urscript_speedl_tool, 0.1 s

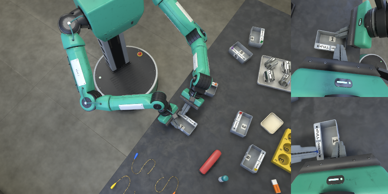R 104 1252 353, 46 81 -38, -63 0 -77, 2. L 138 1203 409, -39 79 -48, -77 0 63, 1. Base. Camera 1282, -5 92 38, 100 5 0

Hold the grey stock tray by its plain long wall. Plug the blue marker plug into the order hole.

speedl(in_tool([0.000, 0.000, 0.000, 0.00, 0.00, 0.00]), a=5) # right
rq_move(255) # right
speedl(in_tool([-0.010, 0.032, 0.012, 0.00, 0.00, 0.00]), a=5) # left
rq_move(255) # left
set_base([0.000, 0.000, 0.00])
